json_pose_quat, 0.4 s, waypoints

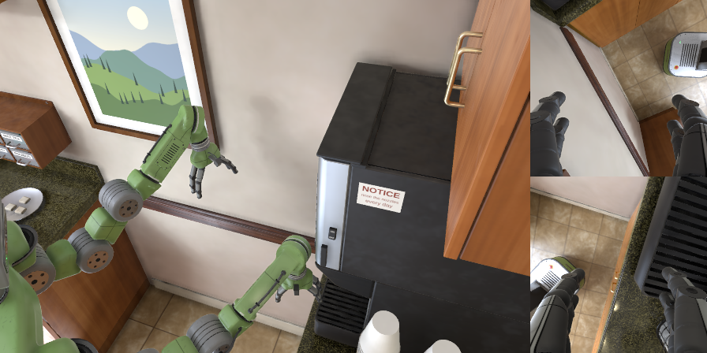R 679 -200 1103, 11 6 -99, 74 -67 4, 99, tips 18 -52 154, 18 64 151, -18 64 151, -18 -64 151. L 672 209 1298, 9 -9 -99, -100 -2 -9, 126, tips 18 74 147, 18 -74 147, -18 -74 147, -18 74 147. Camera 227 -719 2267, 42 59 -69, 78 -62 -6
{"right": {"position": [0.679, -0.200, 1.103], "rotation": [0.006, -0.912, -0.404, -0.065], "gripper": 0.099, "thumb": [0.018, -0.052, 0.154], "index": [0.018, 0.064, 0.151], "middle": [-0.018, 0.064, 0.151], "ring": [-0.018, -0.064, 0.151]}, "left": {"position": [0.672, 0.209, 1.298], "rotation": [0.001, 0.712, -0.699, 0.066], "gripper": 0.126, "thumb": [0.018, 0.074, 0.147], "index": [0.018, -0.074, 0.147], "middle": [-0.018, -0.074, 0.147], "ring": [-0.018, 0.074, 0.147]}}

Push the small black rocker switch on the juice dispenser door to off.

{"right": {"position": [0.680, -0.200, 1.103], "gripper": 0.000, "thumb": [0.018, 0.038, 0.133], "index": [0.018, 0.013, 0.156], "middle": [-0.018, 0.013, 0.156], "ring": [-0.018, -0.013, 0.156]}, "left": {"rotation": [0.000, 0.712, -0.699, 0.066]}}
